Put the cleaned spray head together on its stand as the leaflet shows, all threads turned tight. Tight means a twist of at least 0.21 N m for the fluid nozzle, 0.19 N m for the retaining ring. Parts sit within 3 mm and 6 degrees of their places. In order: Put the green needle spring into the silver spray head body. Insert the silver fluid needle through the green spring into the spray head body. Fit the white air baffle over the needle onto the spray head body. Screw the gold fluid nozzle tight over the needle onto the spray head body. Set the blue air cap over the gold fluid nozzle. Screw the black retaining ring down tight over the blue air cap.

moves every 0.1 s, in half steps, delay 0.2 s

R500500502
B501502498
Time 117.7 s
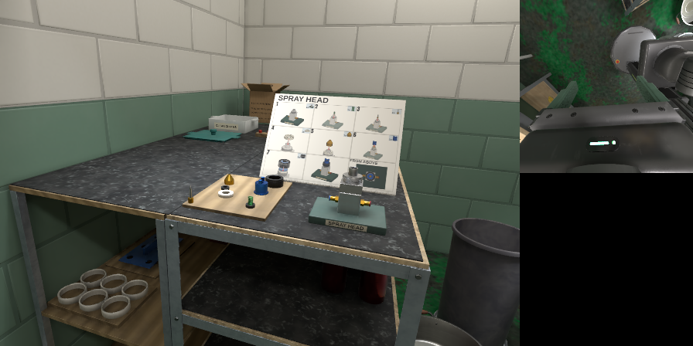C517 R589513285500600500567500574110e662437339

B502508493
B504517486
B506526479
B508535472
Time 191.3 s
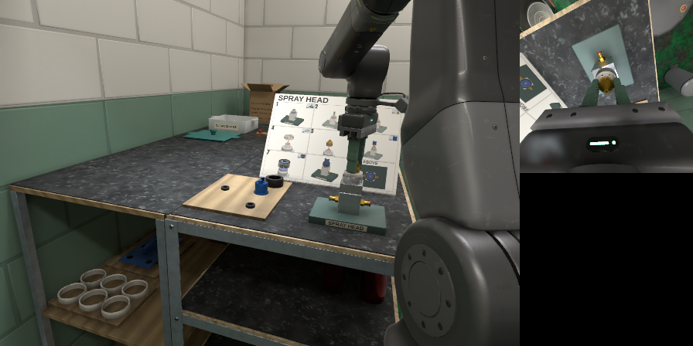C517 R558555424500600500433500426028e548445347

hold
hold
hold
R500500500500502500511
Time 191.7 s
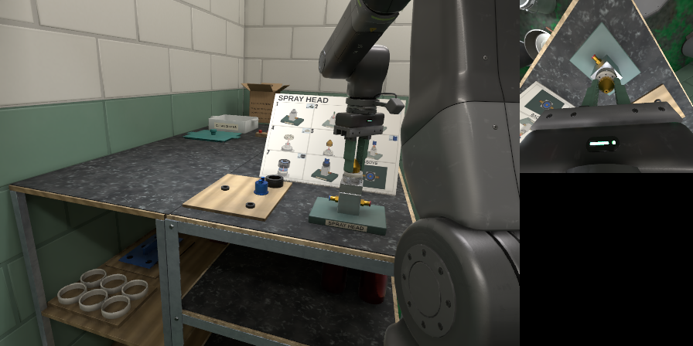C517 R558555424500600500416500445027e548445347

hold
hold
hold
hold
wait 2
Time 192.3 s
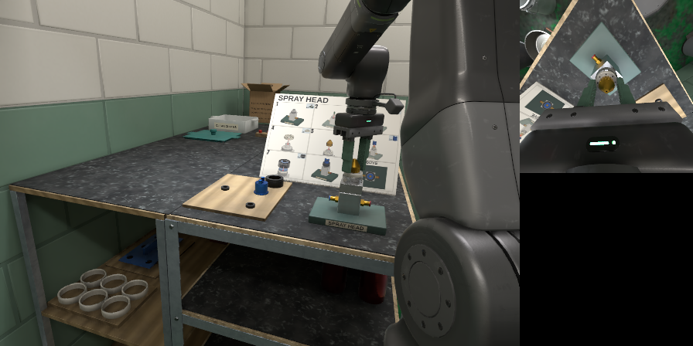C517 R558555424500600500416500446038e548445347

hold
R500476496
R496452498500496500518
R479438510500482500500
R454444526500464500500
R426470545500442500500
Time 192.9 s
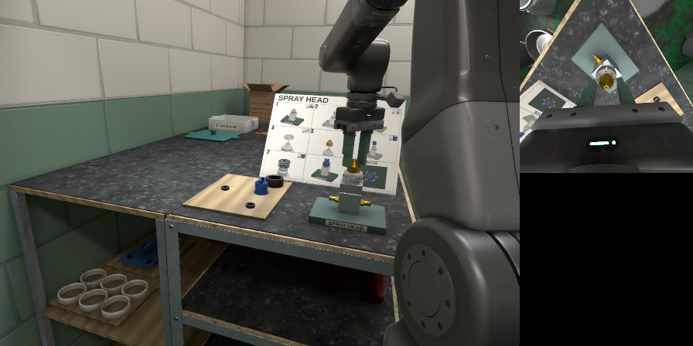C517 R557548424500600500417500444038e548444344

R405500557500426500500
R399526561500422500500
R401542559500424500500
R405550557500424502500
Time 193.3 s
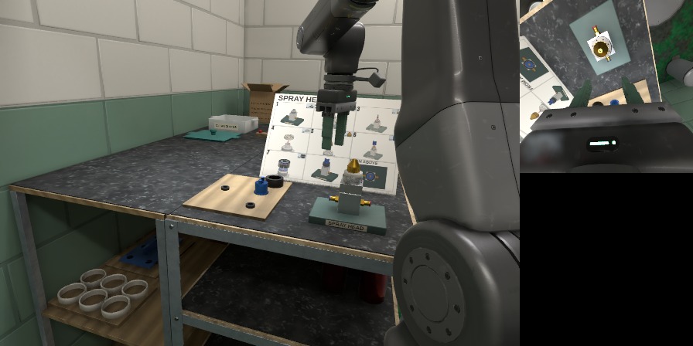C517 R540544435500600500450500413056e540448352

R406552555502426502500
R408552554502428502500
R414552550502432500500
R431548540500444500500
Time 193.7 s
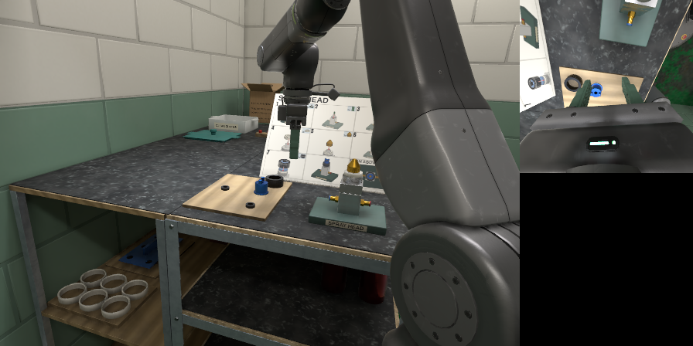C517 R520555448500600500504500400056e530458366

R450544529500460502500
R473540516500478502500
R491534507502490502500
R498518502
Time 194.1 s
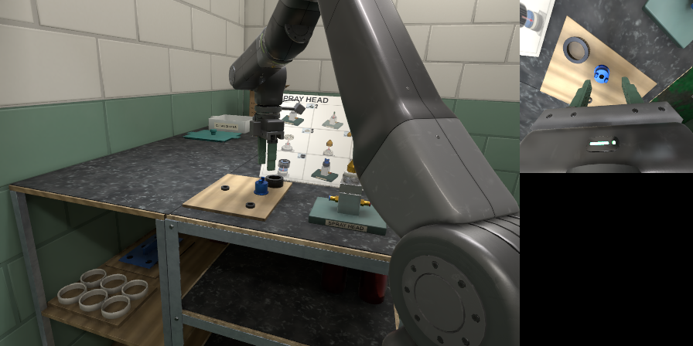C517 R506565456500600499540499408056e522467375

hold
R502498498500500500500
hold
R502502498
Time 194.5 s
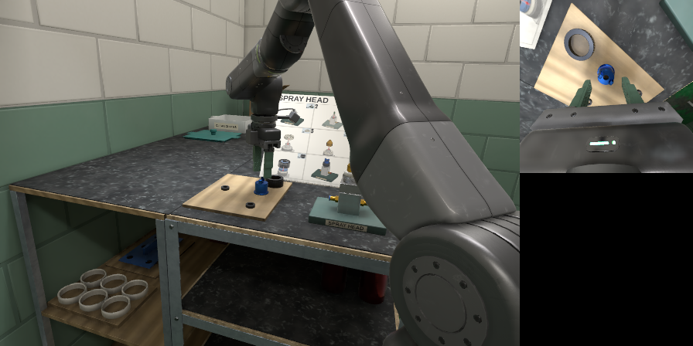C517 R505569457500600500543500410056e522468375

R502512498
R502526498
R500536500
R500538500
R502532498
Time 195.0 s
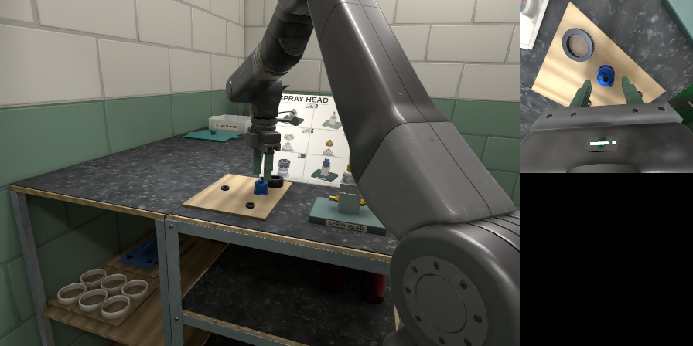C517 R505573457500600500543500409056e521470377

R502524498
R502512498
hold
hold
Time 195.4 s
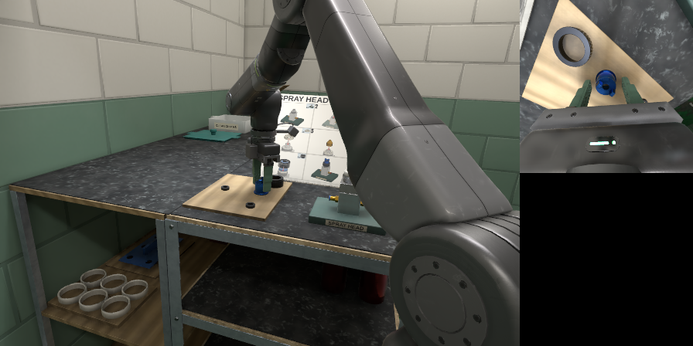C517 R505580457500600500543500409056e520473379

R502498500500500500475
hold
hold
R500498498
hold
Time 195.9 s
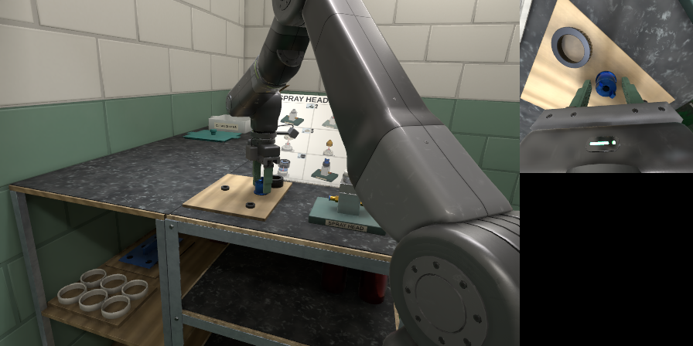C517 R505580457500600500543500409056e520473379

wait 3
R502498498500500500494
hold
hold
R502476498
R502448498
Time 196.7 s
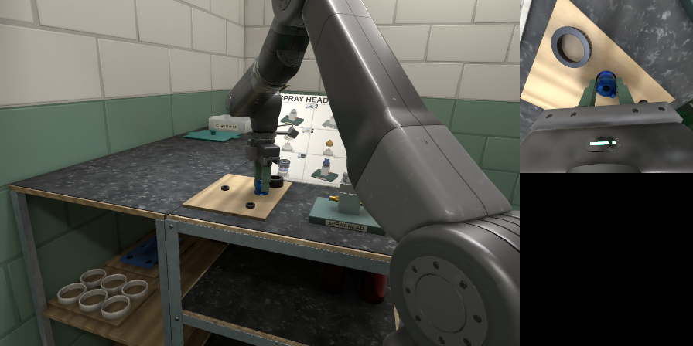C517 R505580457500600500543500409035e520473379

R509420493500494500500
R521404486500484500500
R546404472500464500500
R568412456500444500500
